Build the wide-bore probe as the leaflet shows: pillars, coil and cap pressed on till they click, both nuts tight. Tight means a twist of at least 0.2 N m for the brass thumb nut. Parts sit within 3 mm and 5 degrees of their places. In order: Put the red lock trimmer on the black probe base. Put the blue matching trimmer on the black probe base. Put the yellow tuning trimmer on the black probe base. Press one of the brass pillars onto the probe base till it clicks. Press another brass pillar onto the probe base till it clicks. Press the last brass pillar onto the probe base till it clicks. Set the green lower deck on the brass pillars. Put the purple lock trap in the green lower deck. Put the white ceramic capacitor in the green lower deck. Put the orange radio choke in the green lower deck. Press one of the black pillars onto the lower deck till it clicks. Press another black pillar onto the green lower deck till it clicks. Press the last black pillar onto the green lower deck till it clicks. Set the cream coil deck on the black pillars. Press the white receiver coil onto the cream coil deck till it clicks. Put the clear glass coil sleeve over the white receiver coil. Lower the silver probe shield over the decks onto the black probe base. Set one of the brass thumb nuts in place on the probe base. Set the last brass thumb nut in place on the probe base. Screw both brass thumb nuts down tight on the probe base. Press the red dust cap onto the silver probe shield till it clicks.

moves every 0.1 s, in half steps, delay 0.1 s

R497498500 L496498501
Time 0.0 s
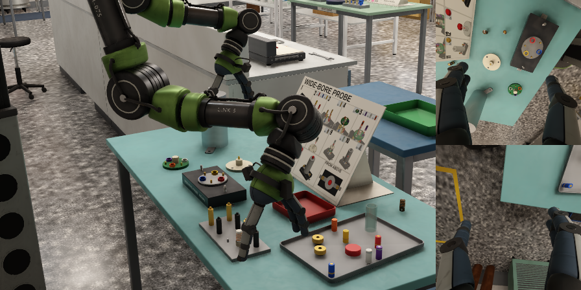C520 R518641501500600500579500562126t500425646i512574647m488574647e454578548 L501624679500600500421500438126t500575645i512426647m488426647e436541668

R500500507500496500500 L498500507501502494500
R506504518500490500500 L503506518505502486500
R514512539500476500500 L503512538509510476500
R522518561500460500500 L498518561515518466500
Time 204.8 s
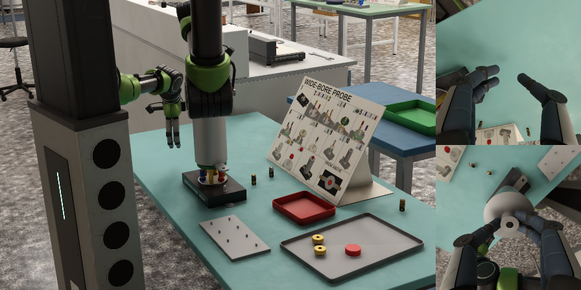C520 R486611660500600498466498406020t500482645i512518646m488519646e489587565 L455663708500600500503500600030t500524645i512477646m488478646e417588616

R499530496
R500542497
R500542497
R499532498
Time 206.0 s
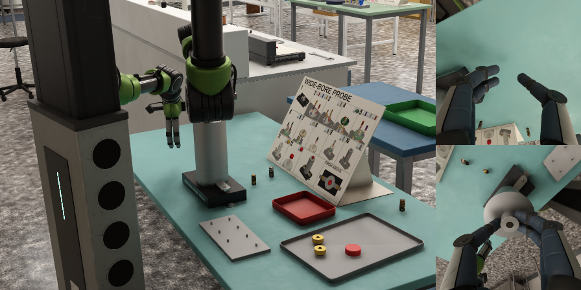C520 R486625660500600498466498406020t500482645i512518646m488519646e490587561 L455663708500600500503500600030t500524645i512477646m488478646e417588616

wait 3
R499498496
hold
R499500496t500512496i500489496m500489496
R499498496t500501500i500500501m500499500
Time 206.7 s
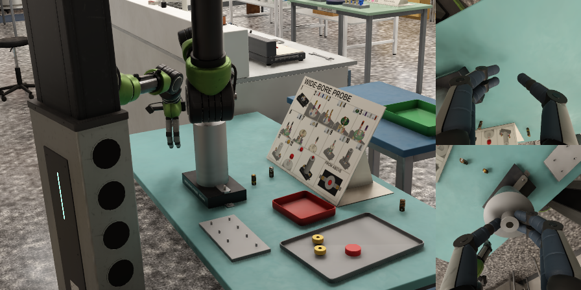C520 R486627660500600498466498406021t500481645i512519646m488519646e490588560 L455663708500600500503500600030t500524645i512477646m488478646e417588616

R499496496t500499500i500501500m500502500
Rt500498500i500503500m500503500
Rt500497499i500504499m500504499
Rt500497500i500504500m500504500
Rt500497499i500503500m500502500
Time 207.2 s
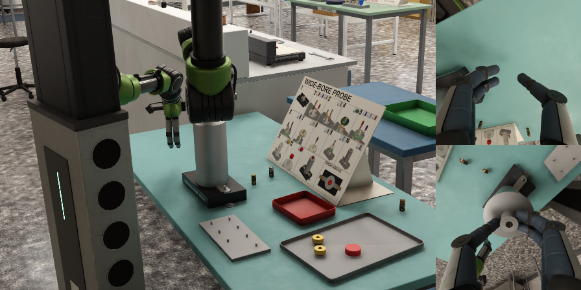C520 R486627660500600498466498406027t500477645i512522646m488522646e490588560 L455663708500600500503500600030t500524645i512477646m488478646e417588616

R499498498t500498500i500502500m500501500
Rt500498500i500502500m500501500
Rm500501501
hold
Rt500499501m500501501
R500496497 L500498497
R500488497 L506498495
R500478497 L514498492500502500500
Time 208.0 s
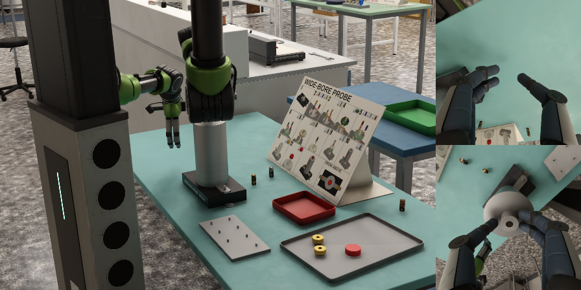C520 R486626660500600498466498406034t500474645i512525646m488525647e490588561 L455663708500600500503500600030t500524645i512477646m488478646e417588616

R502464493500502500500 L535498487502504499500
R509454486500506500500 L559498479502506499500
R528460467500512500500 L587498470500510497500
R548474444500518500500t500501500m500499500 L610498461499512498500
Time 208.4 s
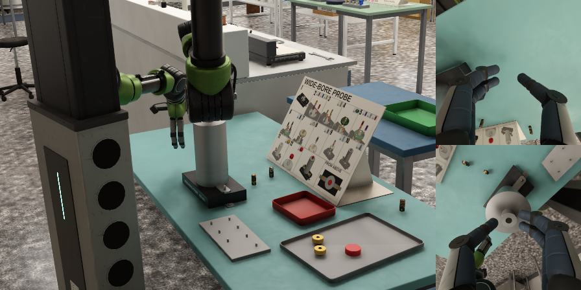C520 R486622659500600498465498406034t500474646i512525646m488525647e490587561 L461663707501600500505500600030t500524645i512477646m488478646e416588617

R569494422500528500500t500506498i500496499m500495498 L622498452499514498500
R581506405500534500500t500502500i500498500m500498500 L628498448500516497500
R590514396502540499500t500507498i500495499m500494499 L627498443499516496500
R592516392500542497500t500499501i500501501m500501501 L626498439499516496500
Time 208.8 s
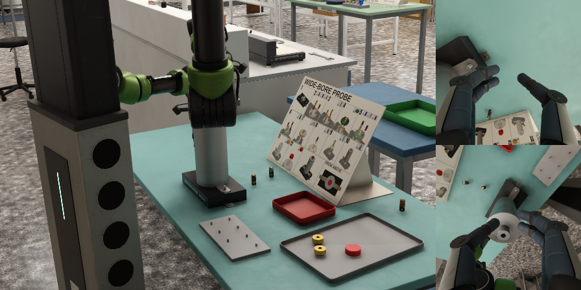C520 R496619649499600498452498412029t500477645i512523646m488522646e492589552 L480663700501600500512500599030t500524645i512477646m488478646e418589623

R593516394499544498500i500500501 L622498432498518497500
R593516394499546498500 L618498425498518497500
R591518395499548498500m500501500 L611496418498520497500
R590518396499548498500 L604496408499522496500
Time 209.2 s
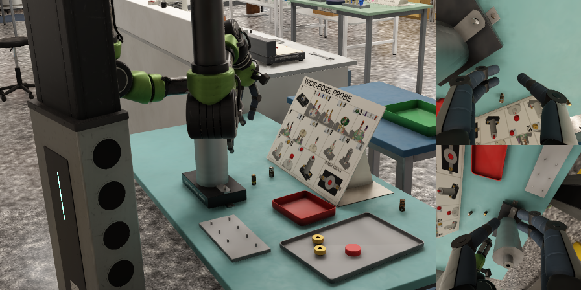C520 R513622631499600499432498427029t500477646i512523647m488523647e491589536 L502663690503600500522500597030t500524645i512477646m488478646e424589629

R587516399499548498500 L594494398499522496500
R585516400500548497500 L587494393498524497500
R583516401500550497500 L580492386498526497500
R582516399500550497500 L575490382498528497500
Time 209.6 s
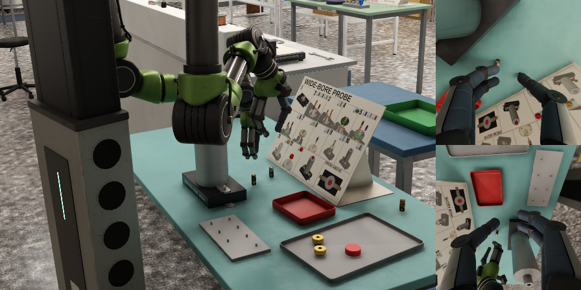C520 R528625614499600499414498449029t500476646i512523647m488523647e486588526 L519663673504600499535499594030t500524645i512477646m488478646e430589631

R582516399499548498500 L568490380498528497500
R579516399499548498500 L564488378498530497500
R578516397499548498500 L557488376498534497500
R576516394499548498500 L555484372496536498500
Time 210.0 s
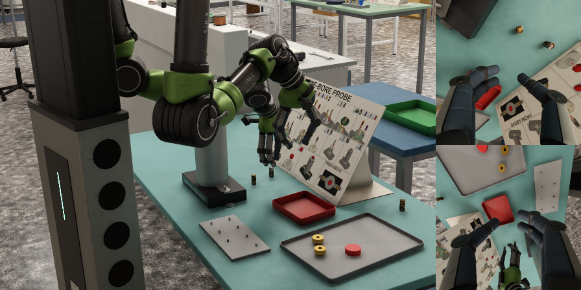C520 R542628597498600500403498476029t500476646i512523647m488523647e478586522 L531661653505600498550499587030t500524645i512477646m488478646e436589631

R576516391498548497500 L548482370496538498500
R573518386498548497500 L544480368496540498500
R570518383498548497500 L537480368496542498500
R568518380499548498500 L534480368498544497500
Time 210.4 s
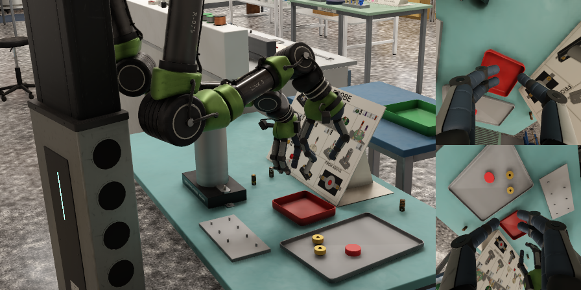C520 R556631579499600500400499504029t500476646i512523647m488523647e472586526 L541659631505600495567500574030t500524645i512477646m488478646e441588628

R564518378499548498500 L530480369496546498500
R562516375499546498500 L525482369496548498500
R555516372498542497500 L523482373496548498500
R548516370498540497500 L517488375496548498500
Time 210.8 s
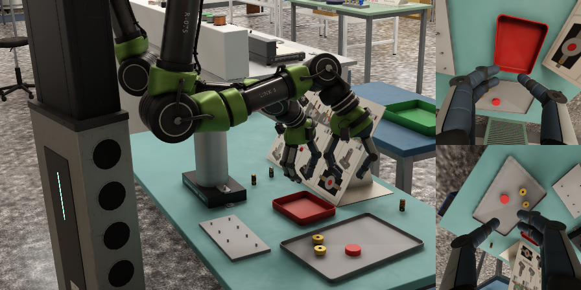C520 R567634559499600501405499532029t500476646i512523647m488523647e470586535 L547655609505600493585500553030t500524645i512477646m488478646e446586624

R536514381498534497500 L514496378497548500500
R528512397499528498500 L510506383497548500500
R518508427497520500500 L507530392497544500500
R512504452497512500500 L505552406494540499500
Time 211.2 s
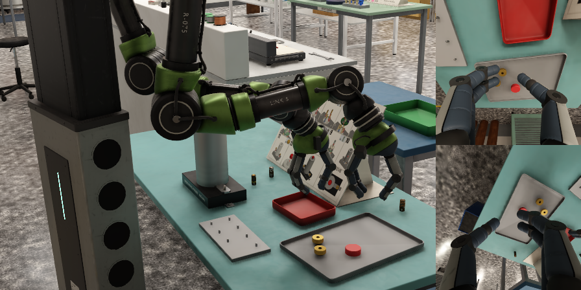C520 R575637538500600501414499551029t500476646i512523647m488523647e473587541 L550655588503600491596500527030t500524645i512477646m488478646e452584619

R505500476 L504570435494528499500
L501572464
L498558487497506500500
L495538496
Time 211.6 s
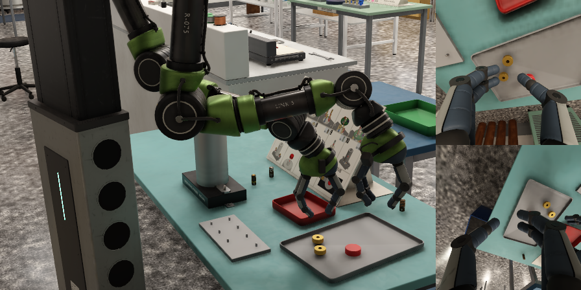C520 R576637532500600500417500555029t500476646i512523647m488523647e476588543 L551665575500599489600501509030t500524645i512477646m488478646e459581614

L497518500
hold
hold
hold
